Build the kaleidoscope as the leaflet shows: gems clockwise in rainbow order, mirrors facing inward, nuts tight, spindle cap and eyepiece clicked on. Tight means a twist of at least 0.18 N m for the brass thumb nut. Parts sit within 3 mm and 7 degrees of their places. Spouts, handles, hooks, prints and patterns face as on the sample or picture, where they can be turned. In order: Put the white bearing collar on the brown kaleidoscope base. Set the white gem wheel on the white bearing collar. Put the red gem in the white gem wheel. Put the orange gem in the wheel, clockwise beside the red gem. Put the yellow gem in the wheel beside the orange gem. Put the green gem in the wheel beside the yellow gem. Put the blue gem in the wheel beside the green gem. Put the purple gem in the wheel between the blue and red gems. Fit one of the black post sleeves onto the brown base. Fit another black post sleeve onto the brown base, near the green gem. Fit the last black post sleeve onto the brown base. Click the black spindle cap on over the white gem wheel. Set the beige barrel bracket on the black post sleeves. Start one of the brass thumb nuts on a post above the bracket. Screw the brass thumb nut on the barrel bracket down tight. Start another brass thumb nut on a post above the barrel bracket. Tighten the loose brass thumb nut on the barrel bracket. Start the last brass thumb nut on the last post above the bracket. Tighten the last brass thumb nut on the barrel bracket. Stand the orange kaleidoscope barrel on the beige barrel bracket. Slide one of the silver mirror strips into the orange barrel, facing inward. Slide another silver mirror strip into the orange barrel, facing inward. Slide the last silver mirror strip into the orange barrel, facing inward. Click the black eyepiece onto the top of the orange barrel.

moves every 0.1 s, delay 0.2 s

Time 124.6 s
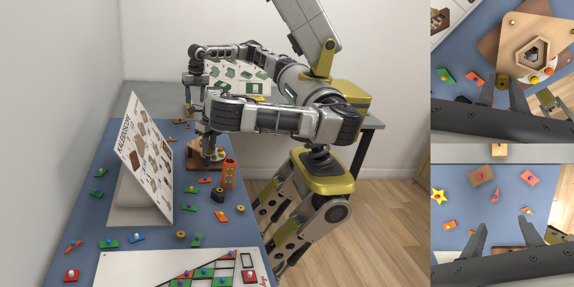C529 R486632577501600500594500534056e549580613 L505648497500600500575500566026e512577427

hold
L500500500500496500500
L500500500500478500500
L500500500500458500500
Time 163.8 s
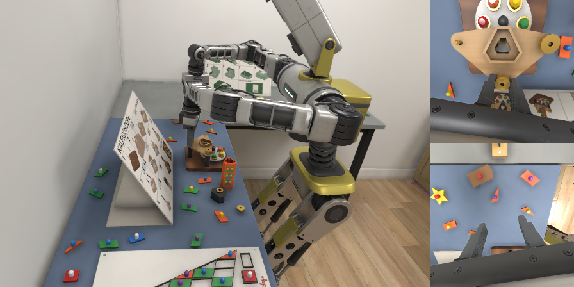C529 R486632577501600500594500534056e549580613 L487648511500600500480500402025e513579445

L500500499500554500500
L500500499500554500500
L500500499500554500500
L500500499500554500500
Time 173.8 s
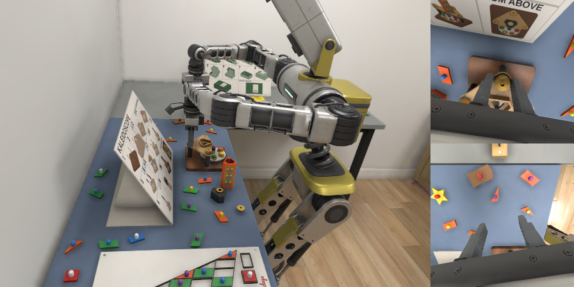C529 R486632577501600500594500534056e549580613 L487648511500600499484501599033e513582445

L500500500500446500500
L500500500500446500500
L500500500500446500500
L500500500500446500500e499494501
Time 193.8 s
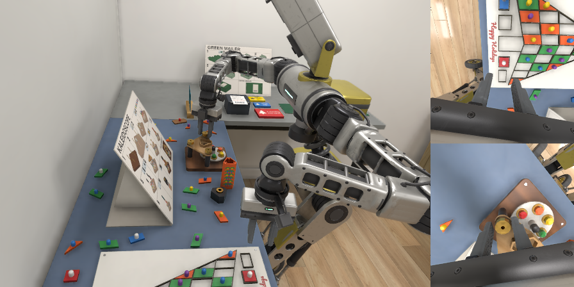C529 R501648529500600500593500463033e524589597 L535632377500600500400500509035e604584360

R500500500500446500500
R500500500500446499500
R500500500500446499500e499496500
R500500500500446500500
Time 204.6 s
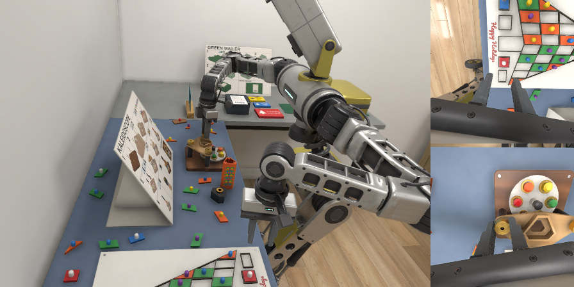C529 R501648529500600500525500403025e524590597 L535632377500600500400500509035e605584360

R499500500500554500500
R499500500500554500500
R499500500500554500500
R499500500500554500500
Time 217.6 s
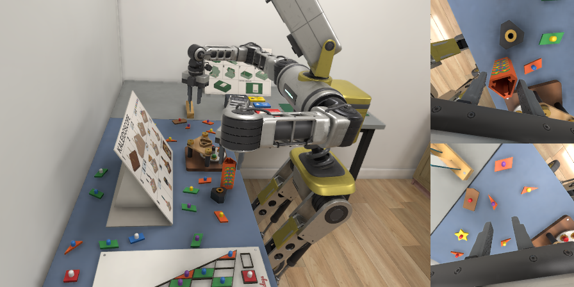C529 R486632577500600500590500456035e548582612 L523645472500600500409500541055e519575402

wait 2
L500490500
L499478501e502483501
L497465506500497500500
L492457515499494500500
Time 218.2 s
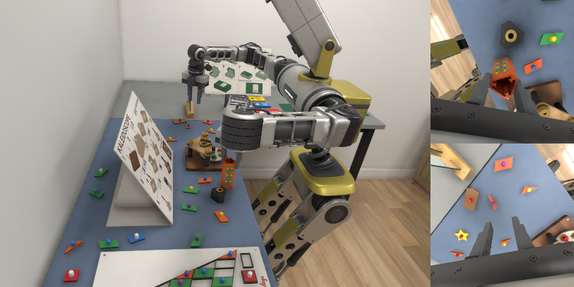C529 R486632577500600500590500456035e548582612 L523643472500600500409500541040e519574402

L484459529499489500500
L477465543500484500500
L473473550500481500500
L472478553500481500500
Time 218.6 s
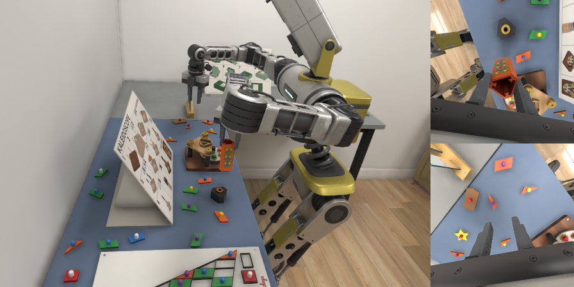C529 R486632577500600501590500456035e548582612 L520627479500600499405500532040e518564408

L472482552501481501500
L473486548501482501500
L479495537500486501500
L486504524500491501500
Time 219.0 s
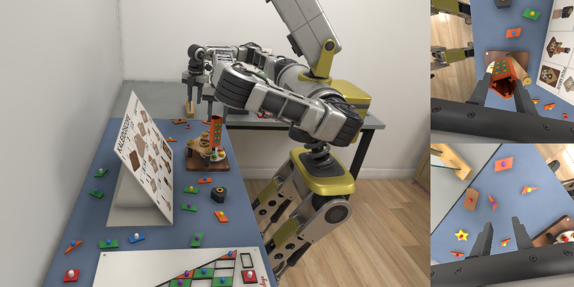C529 R486632577500600501590500456035e548582612 L508616501500600499400500504040e515559430

L492508512501495501500
L497507504
hold
L500502500
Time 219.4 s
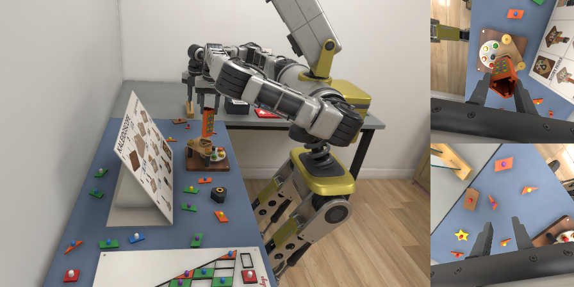C529 R486632577500600500590500456035e548582612 L502616513500600499401500489040e516560443

hold
hold
L500506499
L500513499
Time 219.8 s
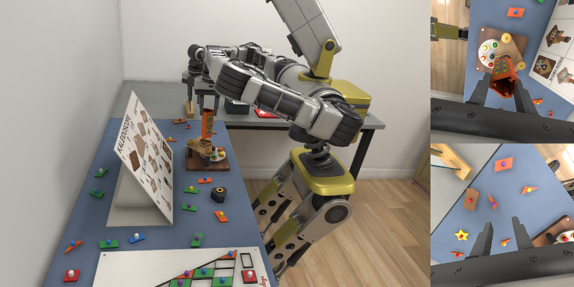C529 R486632577500600500590500456035e548582612 L502617513500600500401500488040e515561443

L500515499501501500500
L500513499
L500509499
L500505500
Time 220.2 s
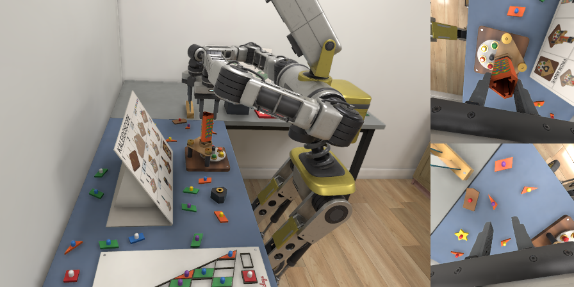C529 R486632577500600500590500456035e548582612 L502622513500600500401500489040e515563442

hold
L500501500
hold
hold
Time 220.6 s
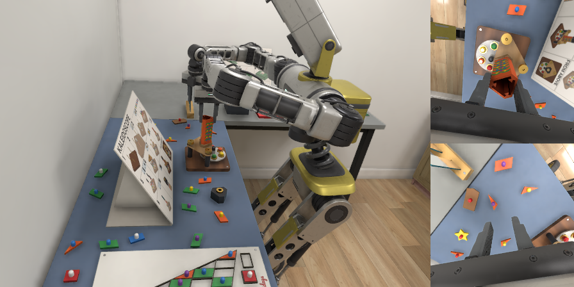C529 R486632577500600500590500456035e548582612 L502625513500600500401500489040e514564442

L500502500
L500505500
L500505500
L500504500
hold
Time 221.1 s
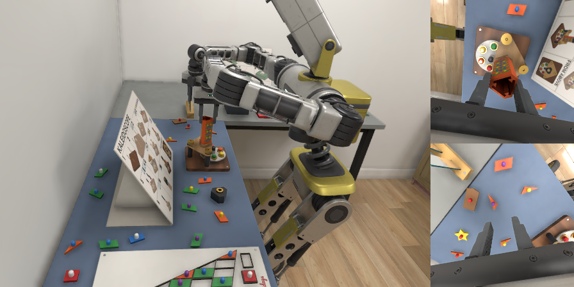C529 R486632577500600500590500456035e548582612 L502626513500600500401500489040e514565442

hold
L500501500500500500510
L500501500500500500509
hold
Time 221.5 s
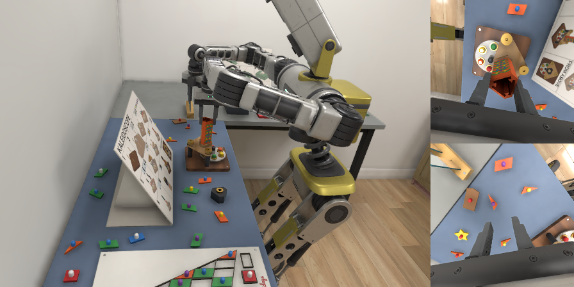C529 R486632577500600500590500456035e548582612 L502626513500600500401500489040e514565442

hold
R500500501500499500500 L500498500
R499498508500496500500 L500490500
R497497518500492500496 L500481498
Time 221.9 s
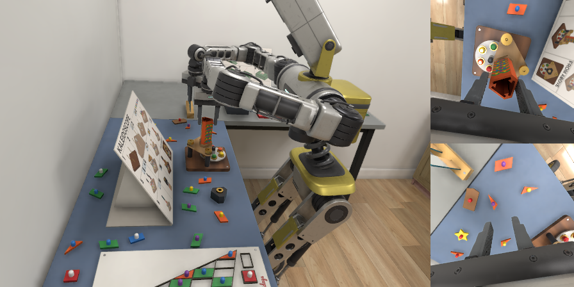C529 R486632577500600500590500456035e548582612 L502627513499600500401500489049e514565442

R495495531500487500500 L503479487500501500500
R493494542500482500497 L507482472500503500500
R492493549500479500500 L511492455500504500500
R491494552500477500497 L514502444499505500500e505495445
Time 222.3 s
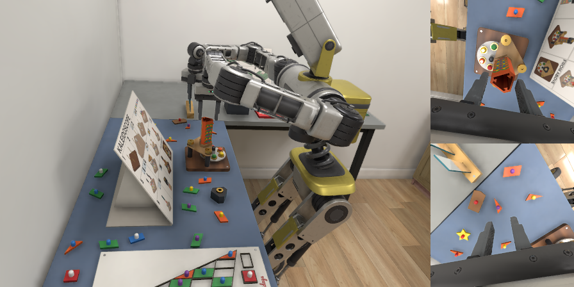C529 R485631584500600500594500467031e551582613 L502620511499600500400499490049e515562439

R492497548500479500500 L515508439499506500500e509500442
R493500540500482501500 L515510439499507499500e514503441
R495503528501487501500 L515512439499506499500
R496505518501492500500 L515513440499506499500
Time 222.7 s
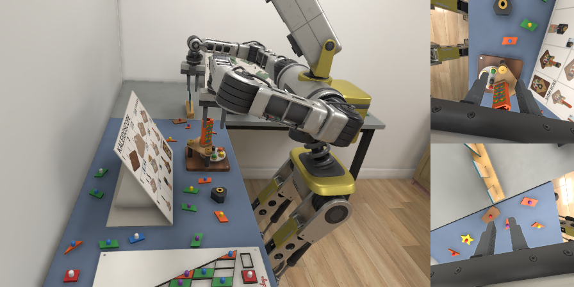C529 R482629606501600500600499498024e553581614 L507620488499600500400499497049e516560417

R498506509500496500500 L514516443499506499500
R499505503500498500500 L513518448499505499500
R500503501 L510516461499504500500
R500501500 L506513476
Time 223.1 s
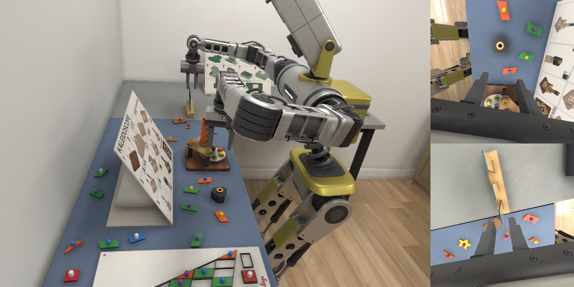C529 R480630615500600500599500512024e552582614 L513625463500600500400500507049e526564392

L503510489500501499500
L501507495
L500504498
hold
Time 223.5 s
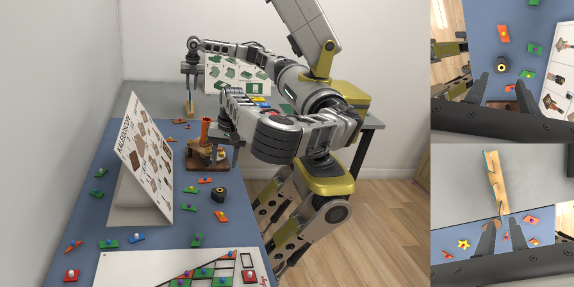C529 R480631615500600500599500512024e552582614 L516631451500600500401500511049e533568381

hold
hold
R500507500
R500515500
R500517500
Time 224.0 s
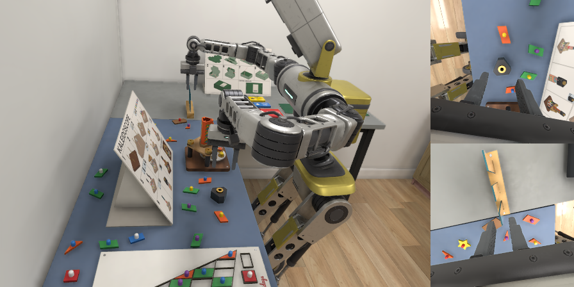C529 R480631615500600500599500512024e552582614 L516632450500600500401500511049e533569381

R500515500
R500510500
R500507500
hold
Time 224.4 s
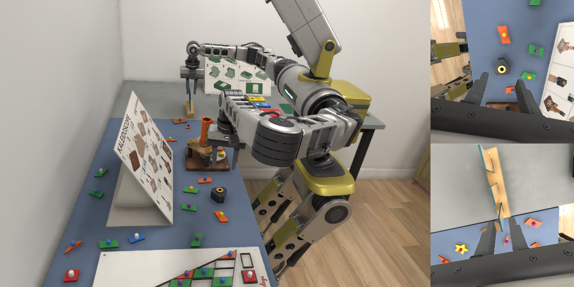C529 R480638615500600500599500512024e552583614 L516632450500600500401500511049e533569381

hold
R500500500500500500476
hold
hold
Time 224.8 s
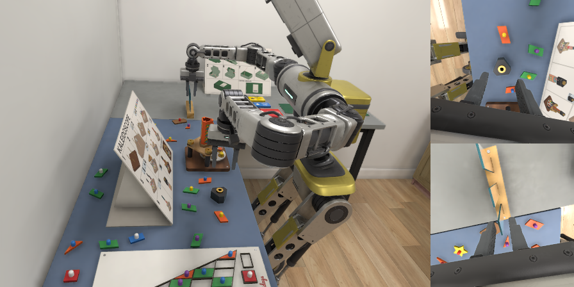C529 R480639615500600500599500512024e552583614 L516632450500600500401500511049e533569381

hold
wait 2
R500490500
R500480499
R501472496
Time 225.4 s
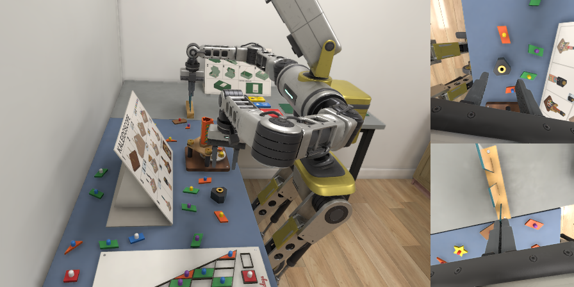C529 R480639615500600500599500512001e552583614 L516632450500600500401500511049e533569381

R502469489
R504468472
R506470456
R507472448
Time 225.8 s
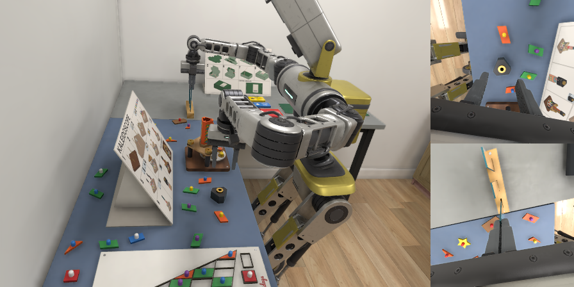C529 R481629613500600500599500512001e553582614 L516632450500600500401500511049e533569381

R508474445500500500500e488495496
R508476444e485494495 Le500498501
R508477443
R508477443
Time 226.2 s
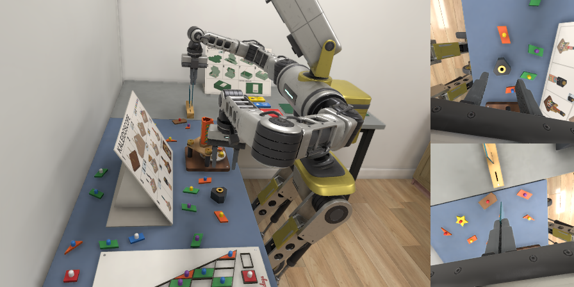C529 R483616592500600501599500512001e550580613 L516632450500600500401500511049e533569381

R508476443
R509477444e470490483
R509477444e471479480
R508477443e473468477
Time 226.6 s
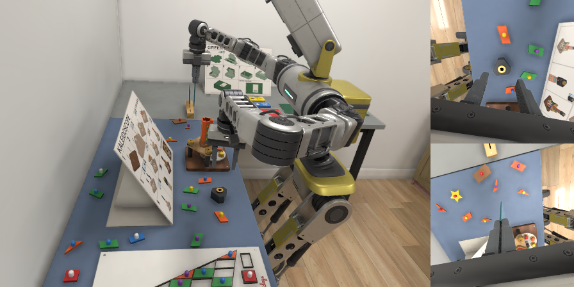C529 R487606567500600501599500512001e539578608 L516632450500600500401500511049e533568381

R508476443e476462474
R508477444e479460471
R508478444e478466466
R508481446
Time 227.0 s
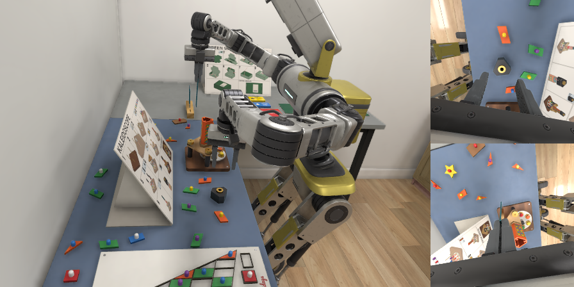C529 R490596542500600501599500512001e527566599 L516632450500600500401500511049e533568381

R507486450
R505493462
R504499475
R502503487
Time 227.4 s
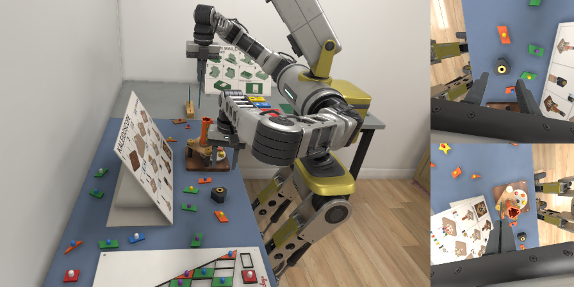C529 R493587519500600501599500512001e517554583 L516632450500600500401500511049e533568381

R501504495
R500503499
hold
hold
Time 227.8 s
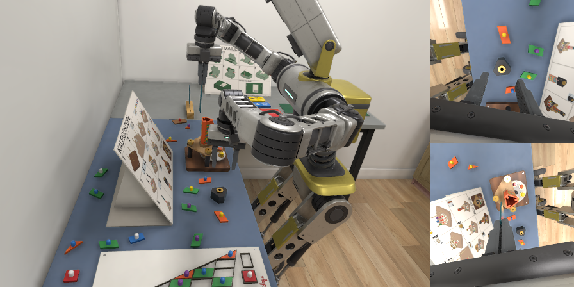C529 R494588512500600500599500512001e514553578 L516632450500600500401500511049e533568381

hold
R505506501
R510513502
R509516502
R507516502
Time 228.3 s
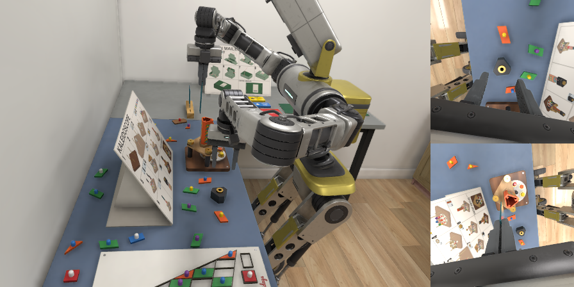C529 R495589512500600500599500512001e514553579 L516632450500600500401500511049e533568381

R504513501
R501508500
hold
hold
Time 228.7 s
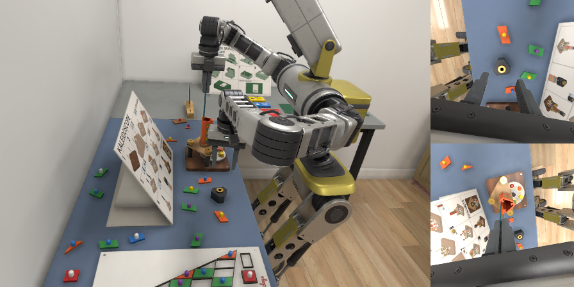C529 R498596513500600500599500512001e515556581 L516632450500600500401500511049e533568381

hold
R500510500
R500520500e500505503
R500527500
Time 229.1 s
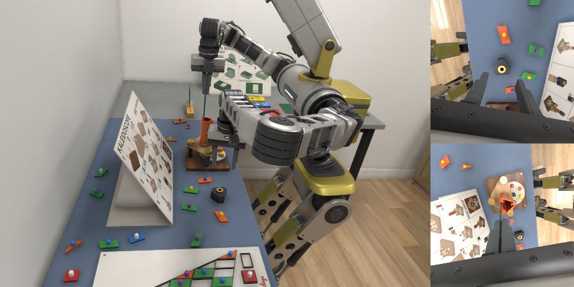C529 R498596513500600500599500512001e515556581 L516632450500600500401500511049e533568381

R500529500
R500532500
R500531500
R500527500
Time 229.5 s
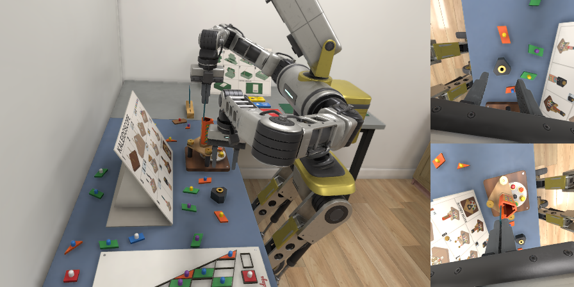C529 R498607513500600500599500512001e514560582 L516632450500600500401500511049e533568381

R500522500
R500515500
R500509500
hold
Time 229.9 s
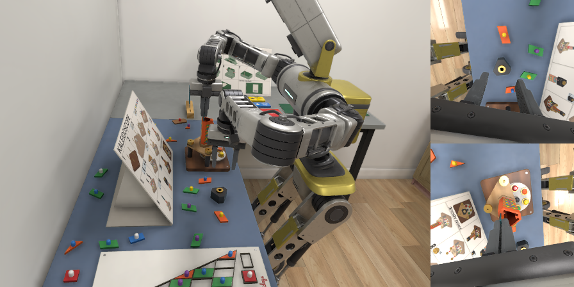C529 R498619513500600500599500512001e513566583 L516632450500600500401500511049e533568381

hold
R500500500
hold
R500500500500500500510
R500500500500500500507
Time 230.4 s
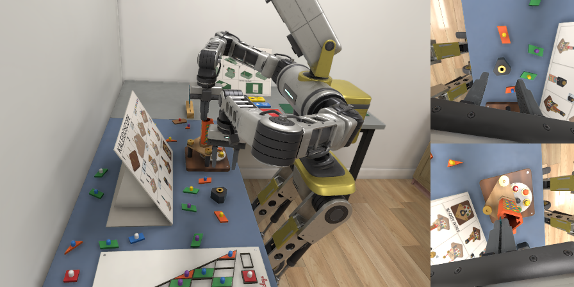C529 R498621513500600500599500512001e513567583 L516632450500600500401500511049e533568381

hold
hold
R500498500
R500490500
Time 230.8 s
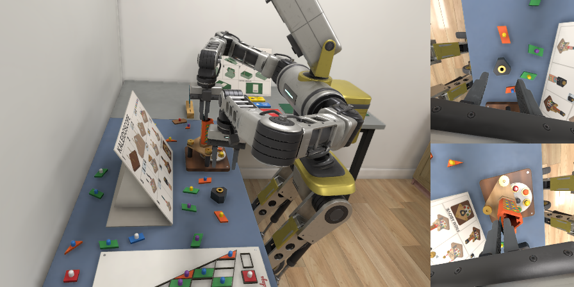C529 R498621513500600500599500512007e513567583 L516632450500600500401500511049e533568381

R499482503
R497481517
R494485533500500500504
R492494548e528505535
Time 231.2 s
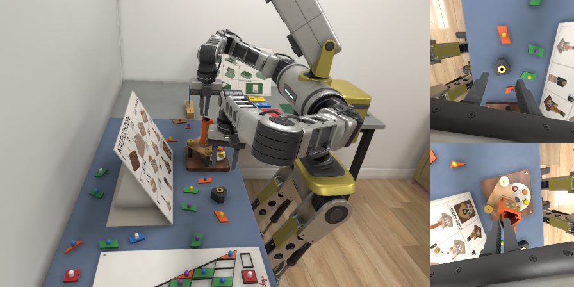C529 R498616514500600500599500512007e513565583 L516632450500600500401500511049e533568381

R490501557e535508539
R490505560
R490506560500500500503
R489507560
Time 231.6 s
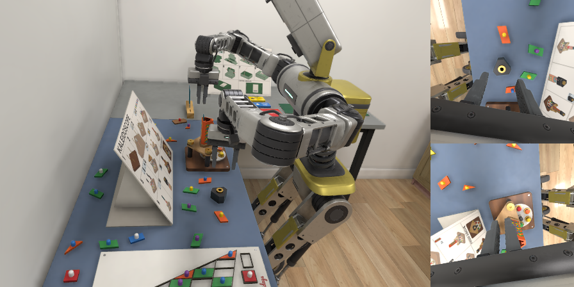C529 R494614535500600500599500512011e525567597 L516632450500600500401500511049e533568381

R489507560
R489508559
R489508560501500500503
R489507560
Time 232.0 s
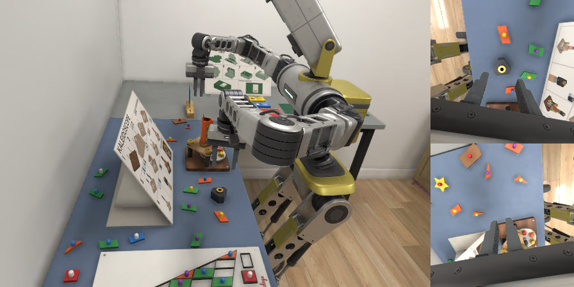C529 R490617561500600499599500512014e541574609 L516632450500600500401500511049e533568381

R489507559
R489508559
R489508560501499501504
R489508560
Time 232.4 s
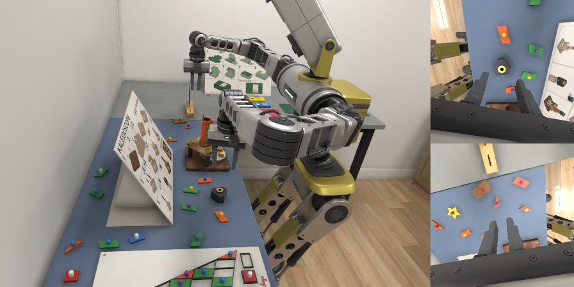C529 R486621587500600499599500512017e551578613 L516632450500600500401500511049e533568381

R489510558
R490512555
R490513549
R492513535
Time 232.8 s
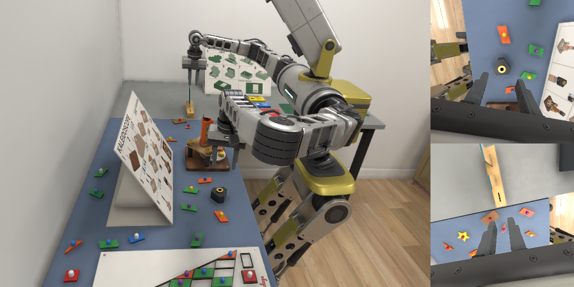C529 R482625613500600500599500513021e554579614 L516632450500600500401500511049e533568381

R494512521
R496509510
R498506504
hold
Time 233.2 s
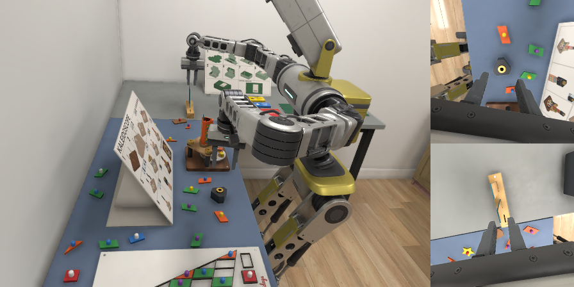C529 R480630627500600500599500513021e551579613 L516632450500600500401500511049e533568381

hold
hold
hold
R499508499
R499515499
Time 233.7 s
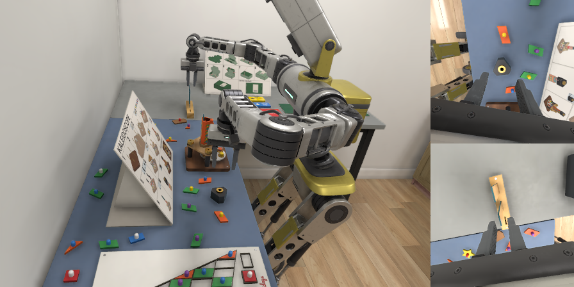C529 R479631628500600500599500513021e550579613 L516632450500600500401500511049e533568381

R499517499
R499515499
R500511500
R500506500
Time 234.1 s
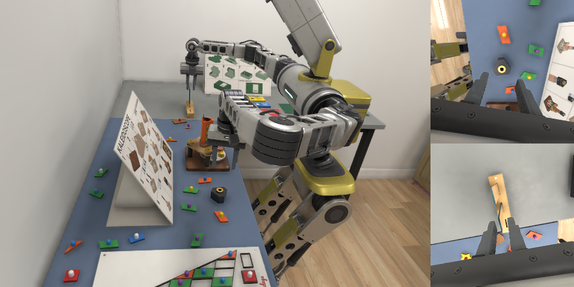C529 R479637627500600500599500513021e550580613 L516632450500600500401500511049e533568381

R500503500
R500501500
hold
R500500500500501499479
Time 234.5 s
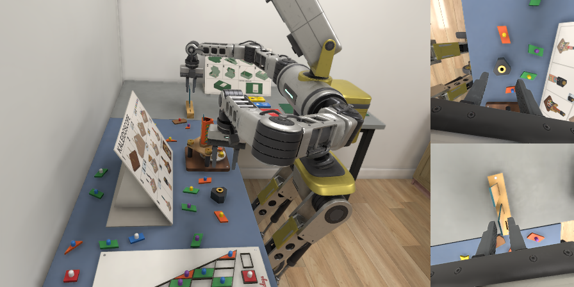C529 R479639627499600500599500513021e550581613 L516632450500600500401500511049e533568381

hold
R500500500500500500500
hold
hold
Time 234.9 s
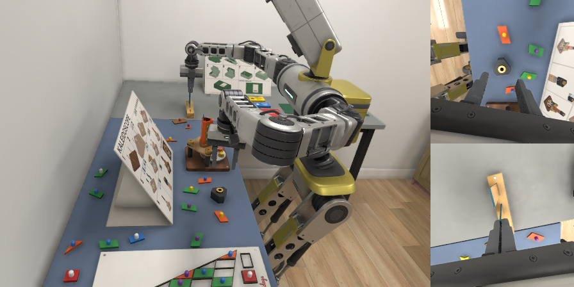C529 R479639627500600500599500512002e549581613 L516632450500600500401500511049e533568381

hold
R500490500
R500479499
R501471495500497500500
R503469487500493500500
